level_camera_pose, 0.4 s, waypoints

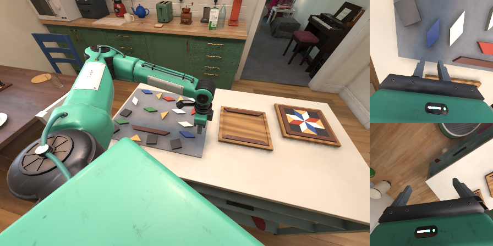R 610 270 -37, 0 100 0, -79 0 61, 110. L 71 504 400, 1 100 0, 23 0 97, 33. Base. Head 38 49. Camera 579, 0 76 65, 100 0 0
R652568241500600500421500561110 L518626350501600500523500597033 B500500500 E500500

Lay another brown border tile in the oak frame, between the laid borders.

L482626355500600500523500597033
